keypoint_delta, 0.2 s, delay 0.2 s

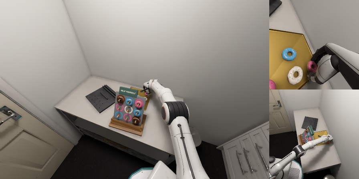R 144 809 761, 13 99 7, -25 -3 97, 49, tips 21 29 177, 34 98 178, 9 99 178, -14 58 90, -30 56 81. Base. Head 42 45. Camera 847, 0 70 71, 100 0 0

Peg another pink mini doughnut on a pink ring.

R494409478486503534496495503t501503500i500498500m500500500r500500500l500500500 B500500500
